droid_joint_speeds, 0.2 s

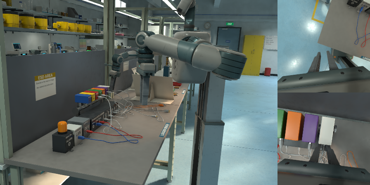R joints 72 72 -86 112 70 -75 60, 545 -455 1000, 18 -5 -98, -29 -96 0, 27. L joints 128 99 -116 134 -86 102 -132, 334 496 1149, 0 0 -100, 20 -98 0, 27. Torso joints 852. Base. Camera 393 1532 1405, -3 -98 -21, -100 3 4

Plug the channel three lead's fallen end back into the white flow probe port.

[0.00, 0.03, 0.00, 0.05, -0.01, 0.00, 0.02, 0.79, 0.01, 0.04, 0.02, 0.03, 0.00, 0.03, 0.00, 0.79, 0.000, 0.002, 0.000, 0.00]
